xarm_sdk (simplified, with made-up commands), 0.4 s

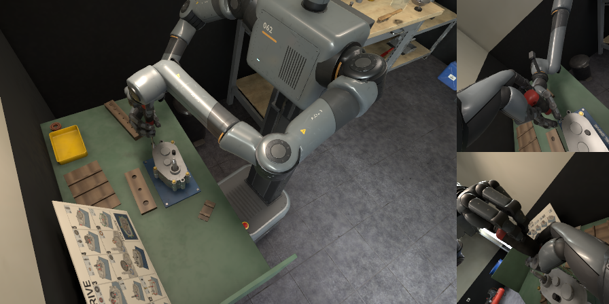R 464 -176 1084, -19 98 0, 98 19 0, 6, tips 17 34 124, 24 58 125, 6 57 124, -14 58 121. L 470 -201 1142, 0 -1 -100, 10 99 -1, 17, tips 18 -31 123, 25 -66 125, 6 -62 123, -13 -42 57. Base. Camera 698 392 1807, -42 -39 -82, -77 62 10
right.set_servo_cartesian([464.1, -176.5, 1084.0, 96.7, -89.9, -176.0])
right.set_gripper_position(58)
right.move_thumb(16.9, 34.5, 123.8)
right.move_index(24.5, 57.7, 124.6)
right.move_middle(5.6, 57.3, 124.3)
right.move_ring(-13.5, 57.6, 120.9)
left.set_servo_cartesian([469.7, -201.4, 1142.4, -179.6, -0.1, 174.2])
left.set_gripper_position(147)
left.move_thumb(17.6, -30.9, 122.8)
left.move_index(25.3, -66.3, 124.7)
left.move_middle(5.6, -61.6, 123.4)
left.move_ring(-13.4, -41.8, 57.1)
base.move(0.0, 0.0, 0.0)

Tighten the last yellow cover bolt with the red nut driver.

right.set_servo_cartesian([464.8, -176.6, 1084.5, 105.9, -89.9, -185.1])
right.set_gripper_position(38)
right.move_thumb(16.9, 36.7, 123.3)
right.move_index(24.3, 57.7, 124.6)
right.move_ring(-14.0, 57.6, 120.8)
left.set_servo_cartesian([470.8, -200.0, 1139.3, -179.8, -0.2, 174.2])
left.set_gripper_position(244)
left.move_thumb(17.3, -23.3, 123.5)
left.move_index(25.9, -72.4, 124.6)
left.move_middle(5.6, -69.4, 123.9)
left.move_ring(-13.4, -40.4, 60.5)
